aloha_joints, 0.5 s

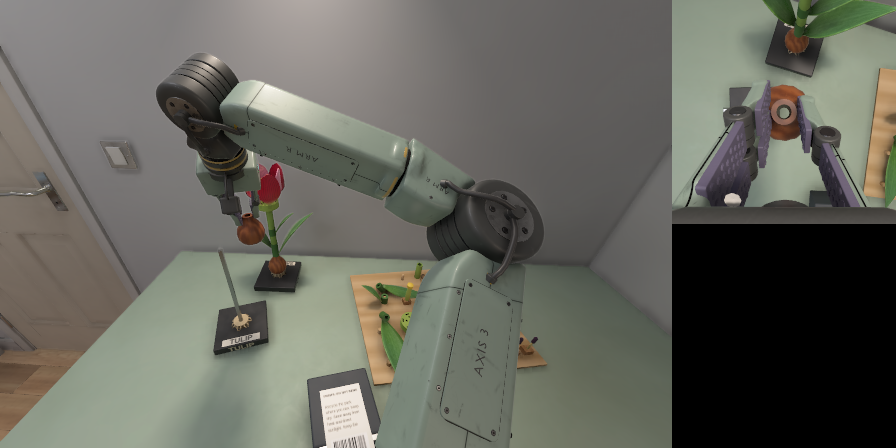R joints 21 115 -60 105 -84 98 -118, 630 303 351, 44 22 -87, 47 -88 1, 21. Torso joints 620. Base. Head 14 31. Camera 244 22 592, 83 21 -52, 24 -97 0
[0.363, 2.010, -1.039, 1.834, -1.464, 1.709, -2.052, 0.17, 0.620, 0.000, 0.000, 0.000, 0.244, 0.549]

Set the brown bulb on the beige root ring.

[0.198, 2.036, -1.074, 1.785, -1.490, 1.725, -1.983, 0.13, 0.618, 0.000, 0.000, 0.000, 0.242, 0.549]
